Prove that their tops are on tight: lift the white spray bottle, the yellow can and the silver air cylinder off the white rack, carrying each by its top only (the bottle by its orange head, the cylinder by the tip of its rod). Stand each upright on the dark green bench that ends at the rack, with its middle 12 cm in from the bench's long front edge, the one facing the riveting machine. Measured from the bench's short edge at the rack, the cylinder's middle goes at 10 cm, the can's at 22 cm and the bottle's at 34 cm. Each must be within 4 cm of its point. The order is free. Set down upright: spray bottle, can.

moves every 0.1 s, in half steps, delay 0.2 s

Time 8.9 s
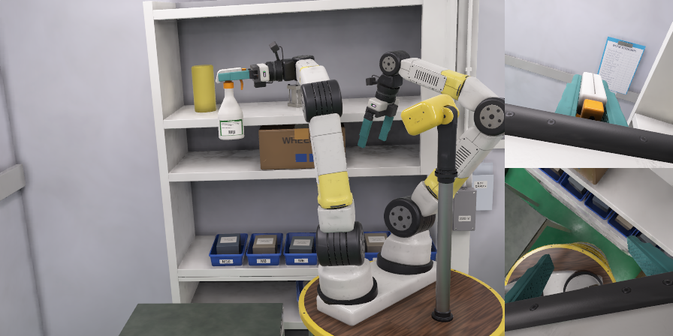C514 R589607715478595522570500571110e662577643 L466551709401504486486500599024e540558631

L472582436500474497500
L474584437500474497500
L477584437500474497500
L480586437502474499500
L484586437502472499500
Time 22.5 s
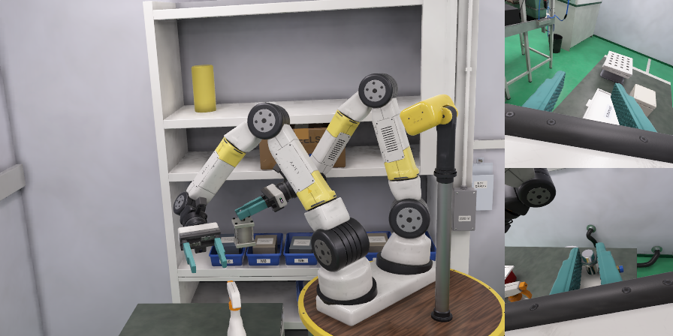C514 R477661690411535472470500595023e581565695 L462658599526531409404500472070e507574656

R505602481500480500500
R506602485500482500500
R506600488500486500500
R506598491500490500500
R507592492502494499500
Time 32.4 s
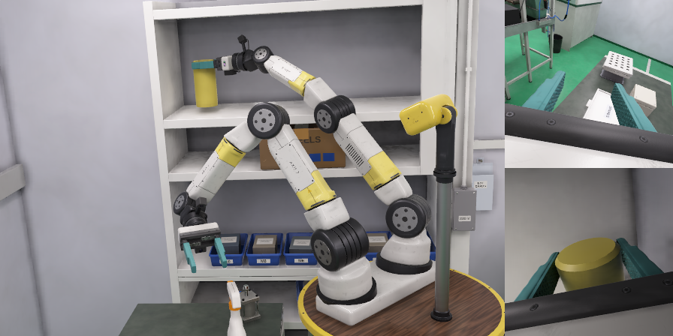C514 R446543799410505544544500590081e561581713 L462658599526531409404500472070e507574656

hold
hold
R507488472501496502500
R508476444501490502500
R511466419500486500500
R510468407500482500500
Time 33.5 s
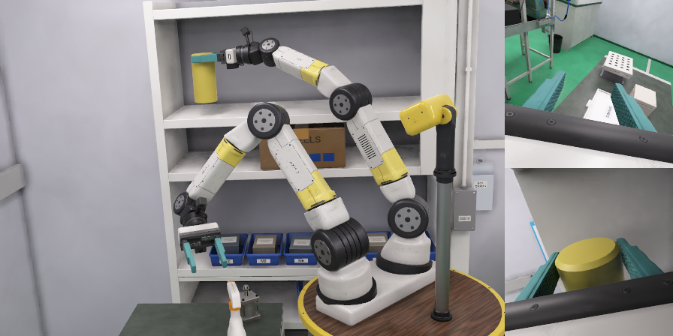C514 R447534769403504525525500597081e576567698 L462658599526531409404500472070e507574656

R514522393500478500500
R516536399500478500500
R519546405500480500500
R522558413500480500500
R524566419500482500500
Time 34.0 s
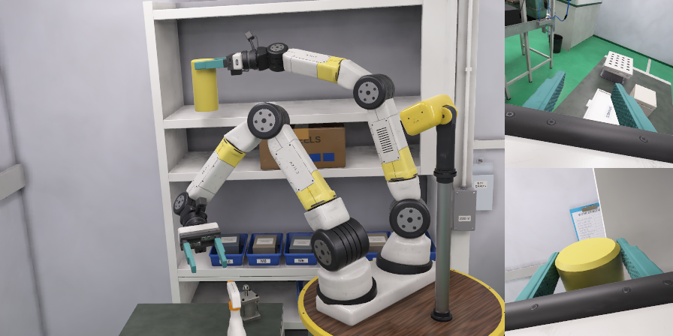C514 R450541739400504505505500600081e593561691 L462658599526531409404500472070e507574656

R524574429500484500500
R525578433502484499500
R526584442502484499500
R527586447500484500500
R526588452500486500500
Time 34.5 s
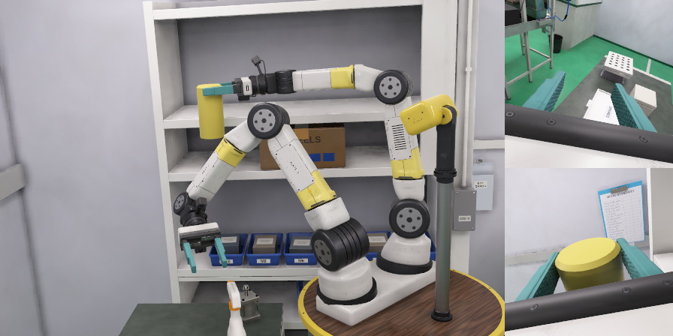C514 R456562718401504489489500599081e605559689 L462658599527531409404500472070e507574656

R525588453500486500500
R525590453500486500500
R524592456500484500500
R523592457502484499500
R523592457502484499500
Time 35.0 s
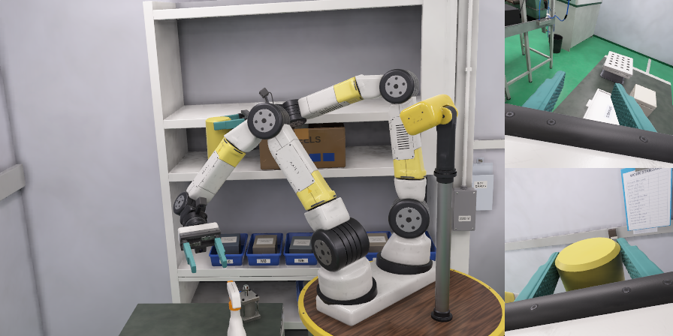C514 R462588705403504475475500597081e605559689 L462658599526531409404500472070e507574656

R522590453500484500500
R521592451500484500500
R520590447500484500500
R519588445500484500500
R515584441500482500500
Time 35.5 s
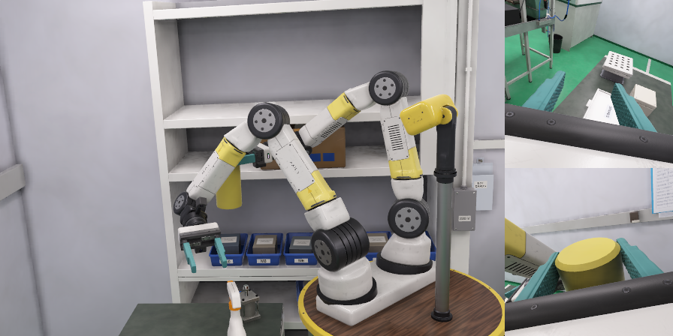C514 R468615693408504461461500592081e595561693 L462658599526531409404500472070e507574656

R514582436500482500500
R515582433502484499500
R513582435502484499500e423528508
R512582436500484500500
R510584437500486500500
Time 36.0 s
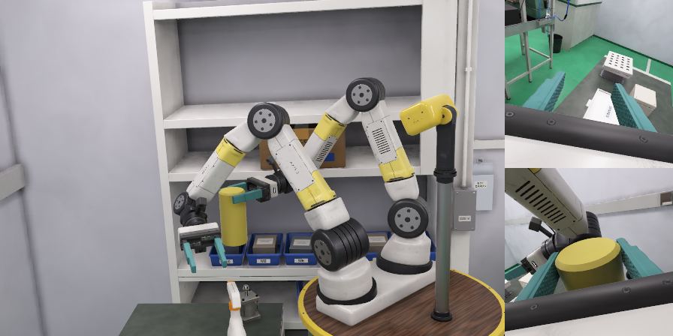C514 R471640675415504447447499585081e576567696 L462658599526531409404500472070e507574656

R509586443500486500500
R508588448499488498500
R508592454499490498500
R507594460502490499500e414572505
R506596468502492499500e417578503
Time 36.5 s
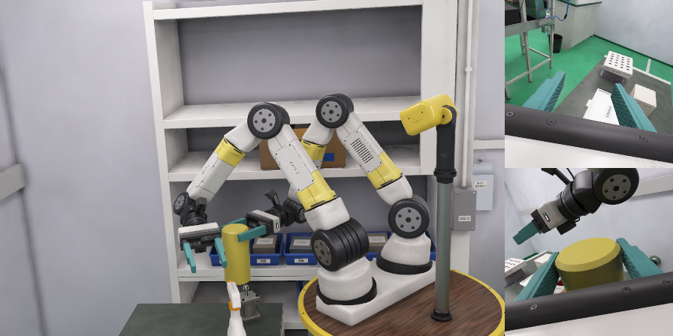C514 R472665660423504437437500577081e552582700 L462658599526531409404500472070e507574656

R506596475500494500500e423584508
R507590482e434584510
R506580488
R505564494502498499500
R503550498
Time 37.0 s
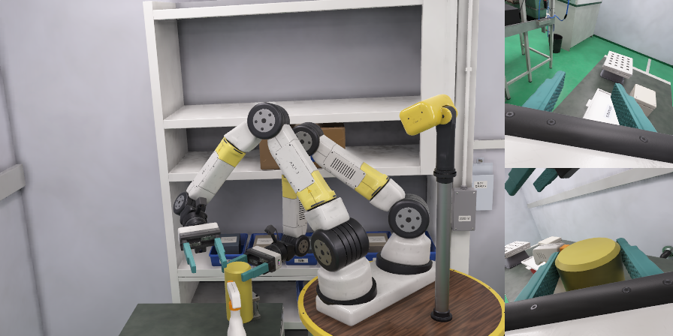C514 R473694652426504433433500574081e531605702 L462658599526531409404500472070e507574656

R502534499
R503522498
R504508499
R503500500
hold
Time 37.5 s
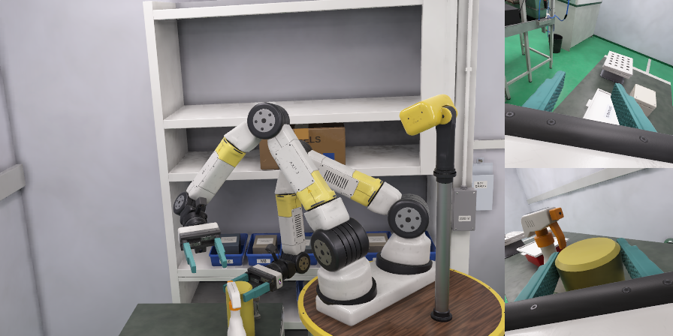C514 R473704651427504432432500573081e527613703 L462658599526531409404500472070e507574656

hold
R504502499500500500529
hold
hold
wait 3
R504496502
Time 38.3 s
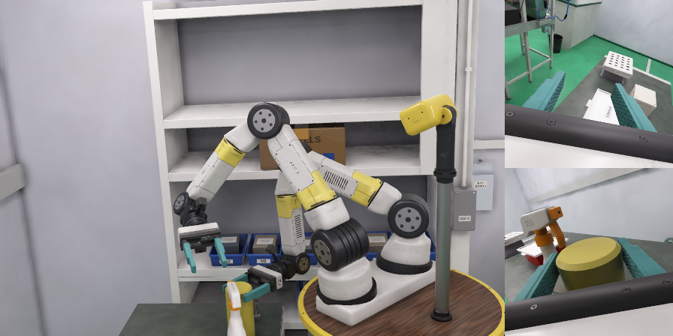C514 R473704651427504432432500573106e527614704 L462658599526531409404500472070e507574656

R510474507
R517448515e526454501
R522424519498502504500e538438501
R523410517495502506500e548432506
R522402516493502508500e553434507
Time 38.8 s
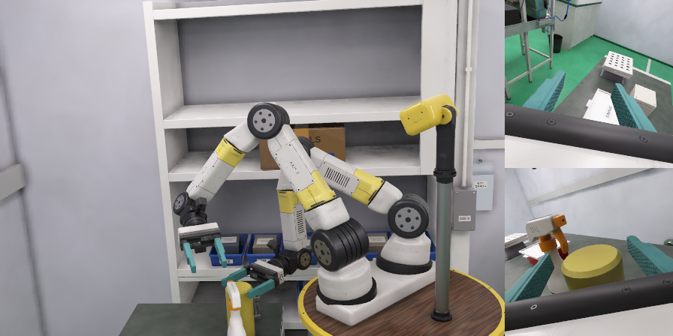C514 R475696654427504432432500573110e532604704 L462658599526531409404500472070e507574656

R521402517490502510500e553440507
R518416514490502510500
R516436511493502508500
R510464507496500505500
hold
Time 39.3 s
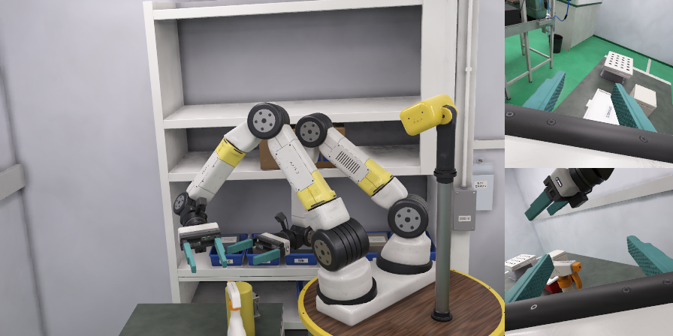C514 R480672658425494434434500575110e546589705 L462658599526531409404500472070e507574656

R502496499
hold
hold
R503500500
hold
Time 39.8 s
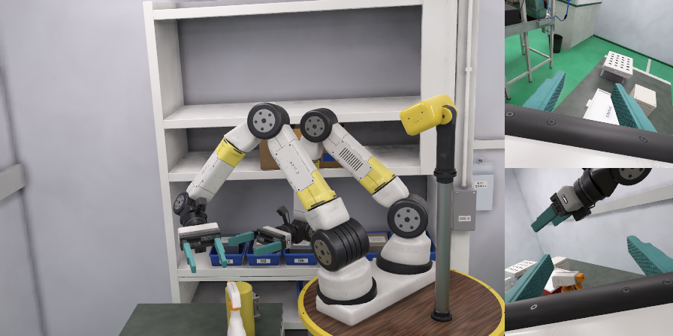C514 R481669659425492434434500575110e547588705 L462658599526531409404500472070e507574656

hold
hold
hold
hold
hold
